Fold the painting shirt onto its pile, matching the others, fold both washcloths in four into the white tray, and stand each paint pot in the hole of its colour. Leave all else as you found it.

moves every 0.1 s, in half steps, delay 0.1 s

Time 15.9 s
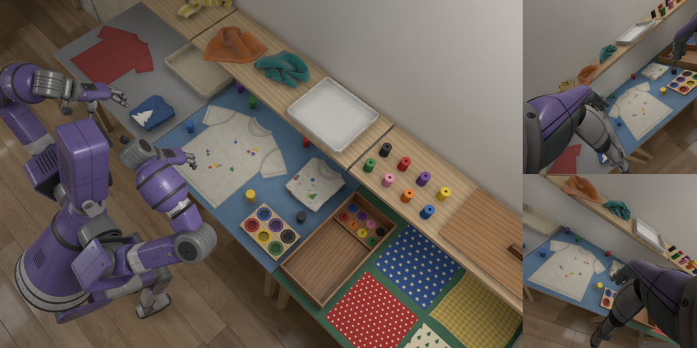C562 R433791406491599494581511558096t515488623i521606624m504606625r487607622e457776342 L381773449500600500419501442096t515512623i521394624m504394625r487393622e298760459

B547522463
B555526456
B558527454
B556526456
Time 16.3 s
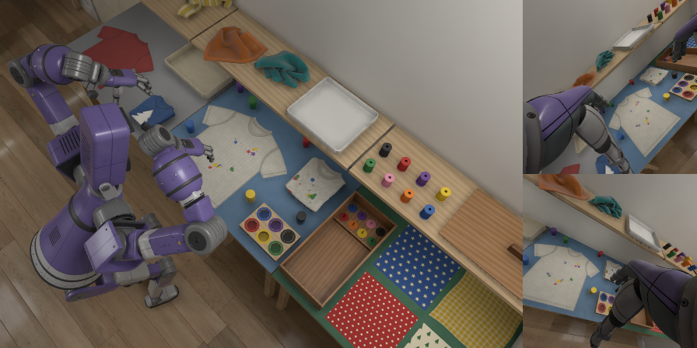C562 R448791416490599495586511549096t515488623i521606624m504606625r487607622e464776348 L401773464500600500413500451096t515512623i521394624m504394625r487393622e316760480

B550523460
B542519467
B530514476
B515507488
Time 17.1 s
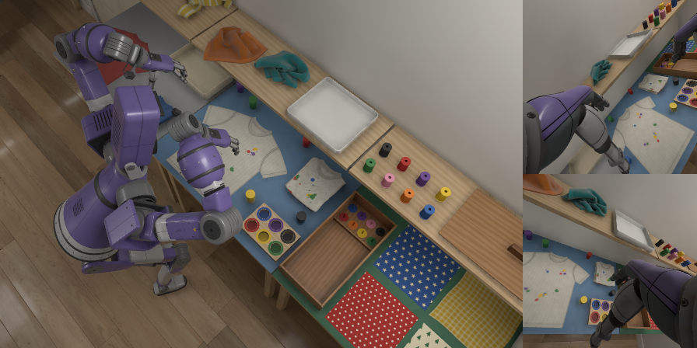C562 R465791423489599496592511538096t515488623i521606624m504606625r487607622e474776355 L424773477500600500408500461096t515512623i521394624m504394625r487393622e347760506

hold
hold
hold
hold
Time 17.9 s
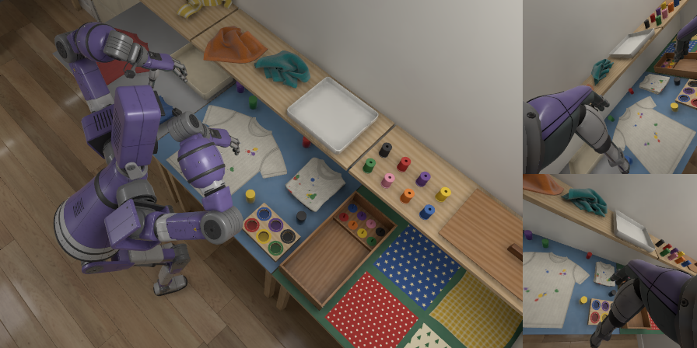C562 R466791424489599496592511538096t515488623i521606624m504606625r487607622e474776355 L424773479501600499408500460096t515512623i521394624m504394625r487393622e346760507

L477510550490488493500e464536519
L473516559489486492500e461546524
L471524565486486492500e461558527
L468532568483488493500e462570532
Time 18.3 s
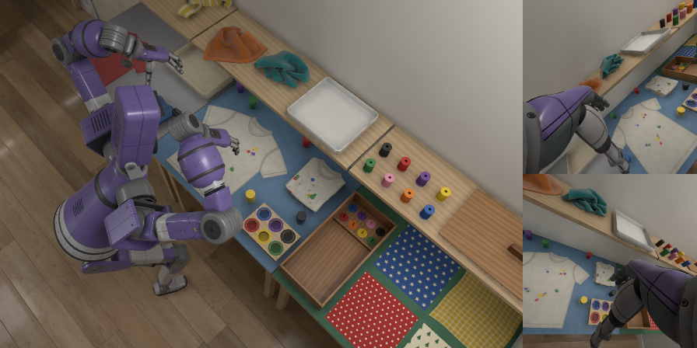C562 R466791424489599496592511538096t515488623i521606624m504606625r487607622e474776355 L419776490506599492412502452096t515512623i521394624m504394625r487393622e339767511

L472542564482490494500e470576535
L480552559480492493500e478582538
L488562551479498495500e490590542
L501566537480504498500e505592545
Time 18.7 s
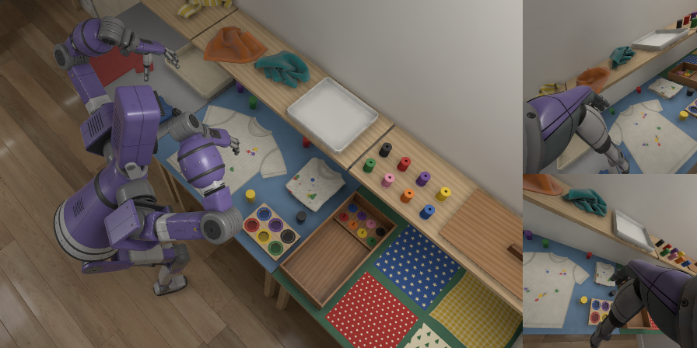C562 R466791424489599496592511538096t515488623i521606624m504606625r487607622e474776355 L415785502512597478416499446096t515512623i521394624m504394625r487393622e333783518

L514572522481508499500e522590545
L525570506483514500500e534582542
L535568488487520501500e547576541
L543562471492524504500e564564538
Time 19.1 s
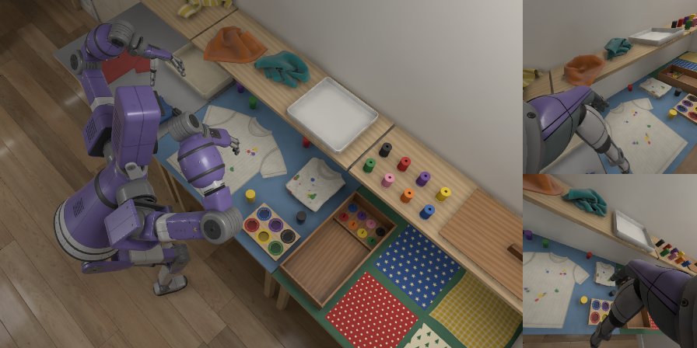C562 R466791424489599496592511538096t515488623i521606624m504606625r487607622e474776355 L418799505511593464412493454096t515512623i521394624m504394625r487393622e337802527

L547556458497528505500e576550535
Re500496497 L549552449501530506500e584538530
Re498498496 L547542440507532505500e589524524
Re498502499 L544534435511530505500e590508518
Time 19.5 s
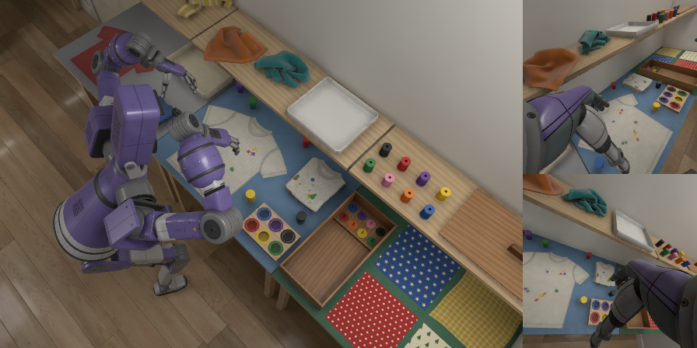C562 R466791424489599496592511538096t515488623i521606624m504606625r487607622e474775355 L427811496501592461405489472096t515512623i521394624m504394625r487393622e352813534

L536530435514530505500e584498513
L530526440517528504500e576488507
L523522447517524504500e568480502
L517518456517520504500e556478501
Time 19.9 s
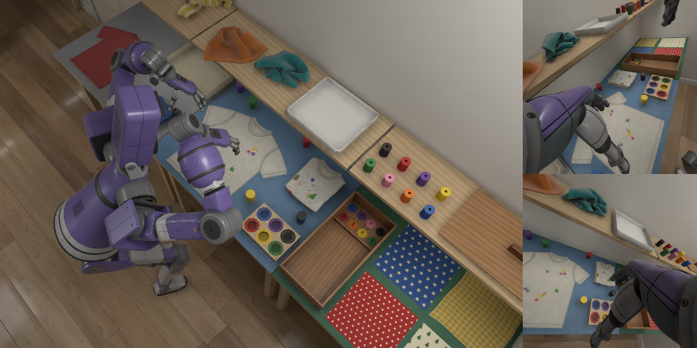C562 R466791424489599496592512538096t515488623i521606624m504606625r487607622e474776355 L434816484490596472401487491096t515512623i521394624m504394625r487393622e369813537

Re500498497 L512514462515516503500e545478495
L510510473512512501500e535484496
L507508480509508501500e525486496
L503506490506506502500
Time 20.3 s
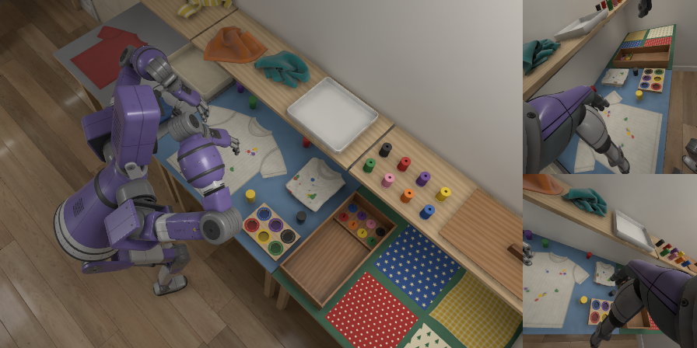C562 R466791424489599496592511538096t515488623i521606624m504606625r487607622e474775355 L436819477486598483401486501096t515512623i521394624m504394625r487393622e380809536

hold
hold
hold
hold
hold
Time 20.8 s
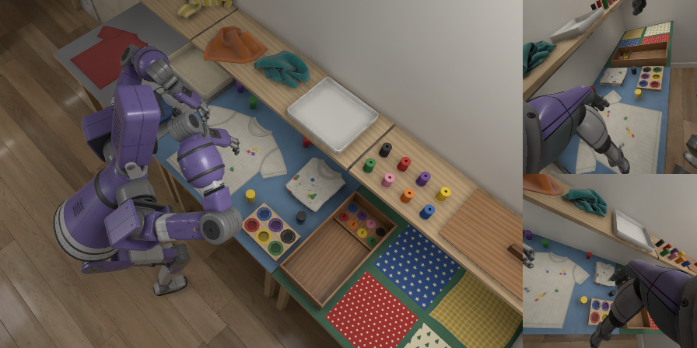C562 R466791424489599496592511538096t515488623i521606624m504606625r487607622e474775355 L436820476485598486401485502096t515512623i521394624m504394625r487393622e381808536

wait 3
R498512499503492500500t500505501i500495501m500495500r500495500 L513514502502500497500t500495501i500505501m500505500r500505500
R494524498504484501500t500510501i500490501m500489500r500489500 L528528505505500493500t500490501i500510501m500511500r500511500
R490540500507474500500t500511501i500488501m500488500r500488500 L546546511509502491500t500489501i500512501m500512500r500512500
R486550502509468501500t500513500i500488500m500488500r500488500 L553554516511504488500t500487500i500512500m500512500r500512500
R484558506510464500500t500512500i500489500m500488500r500488500 L557560521512504487500t500488500i500511500m500512500r500512500
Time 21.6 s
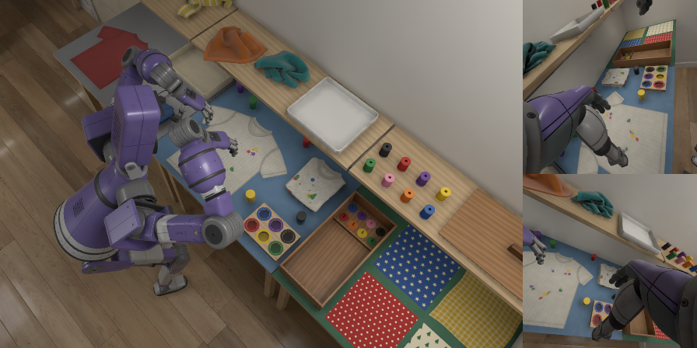C562 R465796424490599498587510548084t515497624i521596626m504597625r488597622e476780352 L441825477488599489401488502085t515503624i521404626m504403625r488403622e382811536

R481558509510464500500t500512500i500489500m500488500r500488500 L553558523512502487500t500488500i500511500m500512500r500512500
R479560512512464501500t500502500i500499500m500497500r500494500 L550560526512502487500t500497500i500501500m500501500r500506500
R478562514510466503500t500510500i500496500m500498500r500495500 L546558528512502487500t500489500i500505500m500502500r500505500
R477566515510464503500t500501500i500498500m500498500r500498500 L544560531512504487500t500499500i500502500m500502500r500502500
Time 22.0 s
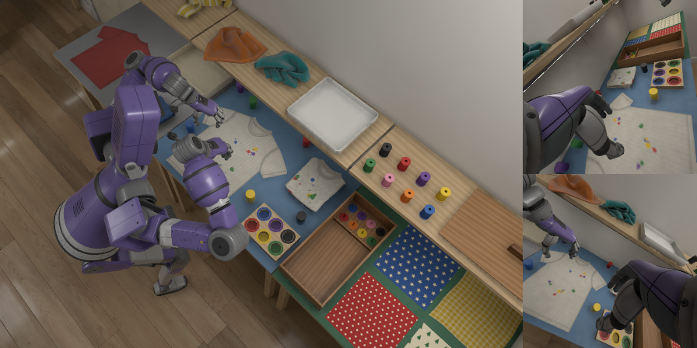C562 R460809426490599503570505571061t515509624i521585626m504585625r488584622e480794346 L454839483498600498400498504061t515491624i521415626m504414625r488416622e382819536

R474566519509464501500t500504500i500496500m500495500r500497500 L543556533512504487500t500496500i500504500m500505500r500504500e484522501
R475566521507466500500t500501500i500496500m500495500r500498500 L539556535513504489500i500503500m500505500e488518499
R474570526506466499500t500511499i500494500m500498500 L537554538513506492500t500491499i500505499m500502499
R472572529503466500500t500501500i500498500m500498500 L531552542515508493500t501480497i500511499m500504499
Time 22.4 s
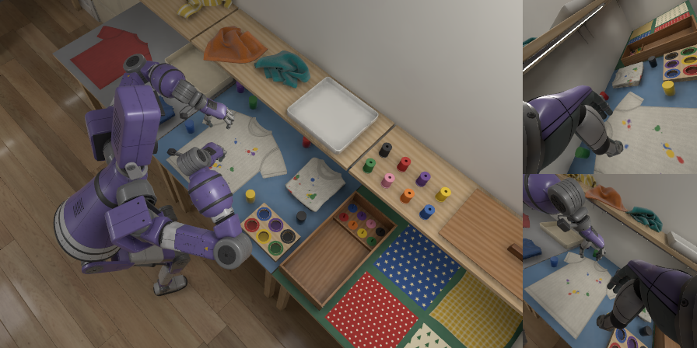C562 R456821430489599506553501585053t515513624i521581626m504581625r488581622e482802345 L462849489505600506400505507053t515487624i521419626m504418625r488420622e381822537

R466576534501466498500t500506499i500496499m500497499 L528554547515510496500t500498500i500502500m500502500
R458578541500466497500t500496500i500501500m500499500 L525554555517512497500t500507501i500497501m500501501
R455580546500468497500e516542550 L521552557517512497500
R452584550500468497500e514546556 L517552559515512496500i500497500
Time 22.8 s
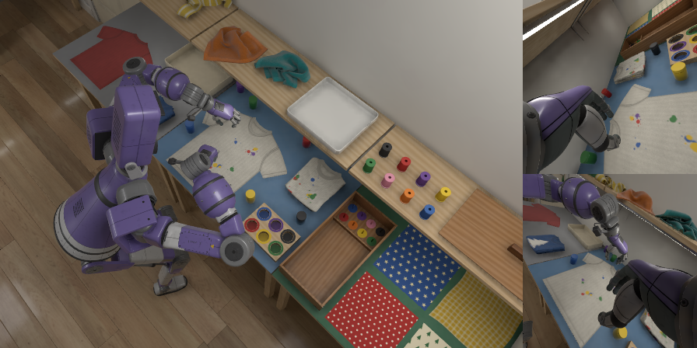C562 R449836437489599504531500595044t515518624i521577625m504578625r488580622e485813350 L468860499509598515401506514042t515479624i521424625m504421625r488420622e378826536

R450584550501468498500i500501500 L514552559515512496500
R448584552501466498500 L514550559515512496500
R448584552500466497500 L514552556516512499500
R452582550500468497500 L513550554514510498500
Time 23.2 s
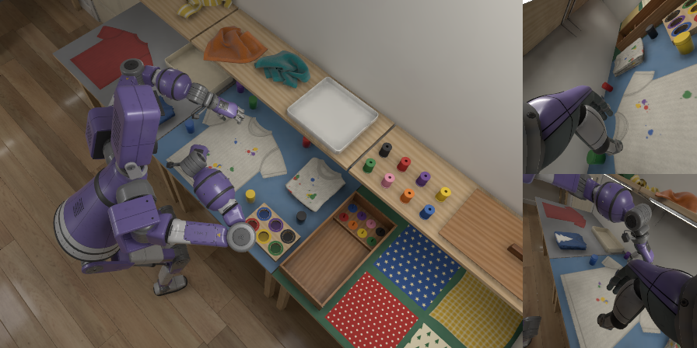C562 R439854447490599501508500600049t515515624i521579625m504579625r488580622e487823363 L472870511513596525403507523050t515486625i521421625m504421626r488420622e374828536

R452582547501470496500 L514550549512508496500
R453580545502474497500 L515550548510506497500e502494501
R455580546503476495500 L515550545e512476504
R458580546505478493500 L514548546e515474503
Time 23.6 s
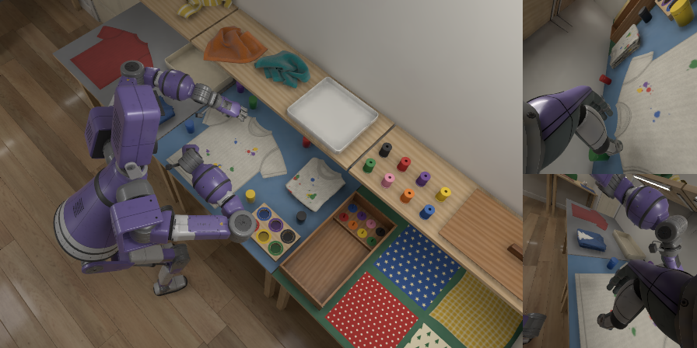C562 R429870457492600499486500599049t515515624i521579625m504579625r488580622e485835376 L475881522516593532405506530050t515486625i521421625m504421626r488420622e374829536

R458580546505478493500 L513550544e520478502
R458578546505480493500 L513548541e524484500
R459576544503480495500 L512546538e527486500
R463564538503482495500 L510540531e523490499
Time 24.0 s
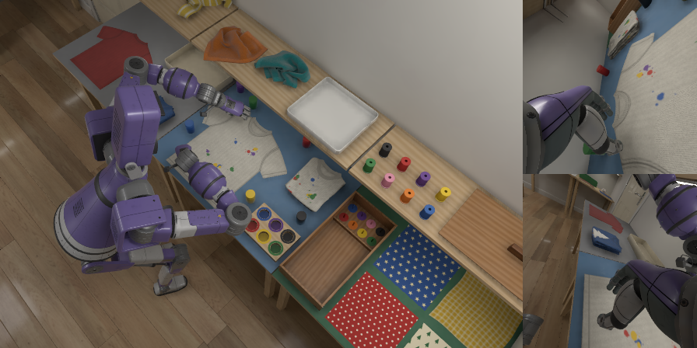C562 R420887466497600500471499596049t515515624i521579625m504579625r488580622e480845387 L478891531516593533405506530050t515486625i521421625m504421626r488420622e378825537

R473548527502488497500 L507530522e516494499
R486526517502494497500 L505516511e513494499
L500506503e503500500
hold
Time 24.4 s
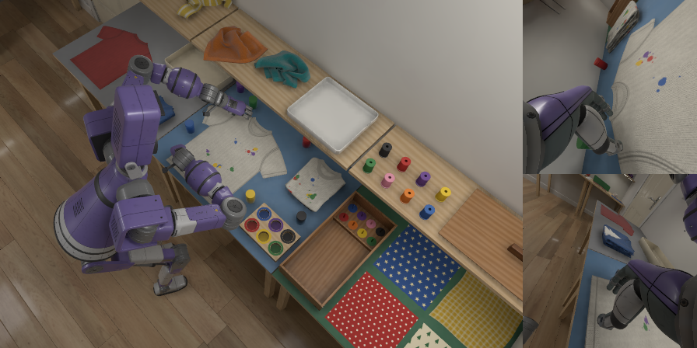C562 R415897473499600501462498592049t515515624i521579625m504579625r488580622e475850394 L479897536516593533405506530050t515486625i521421625m504421626r488420622e381823536

hold
hold
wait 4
R500506500 L500504500
R500510500 L500508500
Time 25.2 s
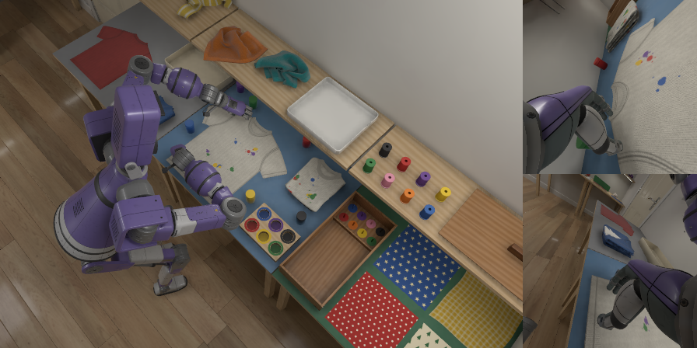C562 R415897473500600502462498593049t515515624i521579625m504579625r488580622e475850394 L479897536516593533405506530050t515486625i521421625m504421626r488420622e381823536

R500516500 L502514501499500502500
R500518500 L502518501500500503500e511500498
R500520500 L501520498e516496499
R500520500 L498520499e513496499
